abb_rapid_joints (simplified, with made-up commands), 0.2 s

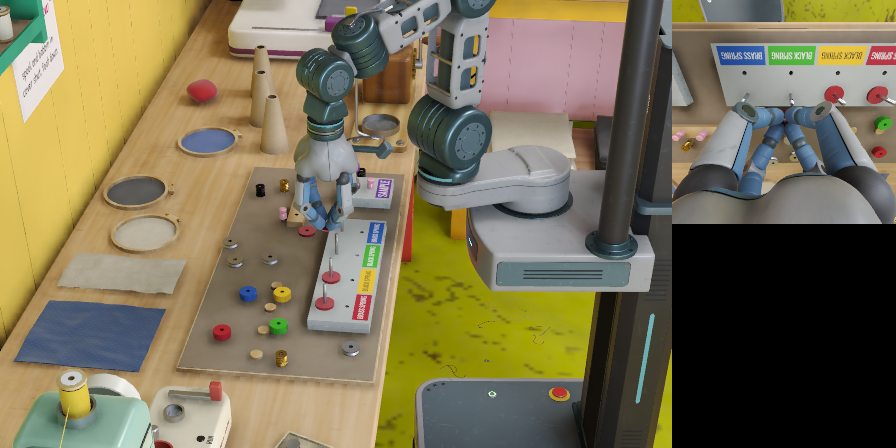R joints -16 -21 -11 126 1 65 -3, 432 200 97, 1 0 -100, 78 63 1, 8, tips 0 -13 157, 15 0 158, 0 14 157, -12 0 158. Torso joints 531. Base. Camera 366 1797 1096, 3 -84 -54, -100 -2 -1
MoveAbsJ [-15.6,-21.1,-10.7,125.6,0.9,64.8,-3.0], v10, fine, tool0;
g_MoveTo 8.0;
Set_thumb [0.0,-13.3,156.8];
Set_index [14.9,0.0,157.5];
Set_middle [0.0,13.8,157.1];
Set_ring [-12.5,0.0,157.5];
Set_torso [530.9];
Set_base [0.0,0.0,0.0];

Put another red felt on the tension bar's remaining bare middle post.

MoveAbsJ [-17.5,-21.5,-12.0,126.6,0.3,65.4,-0.1], v100, fine, tool0;
g_MoveTo 0.0;
Set_thumb [0.0,-11.1,155.8];
Set_index [9.7,0.0,155.1];
Set_middle [0.0,8.5,154.5];
Set_ring [-7.3,0.0,155.1];
Set_base [0.1,0.0,0.0];
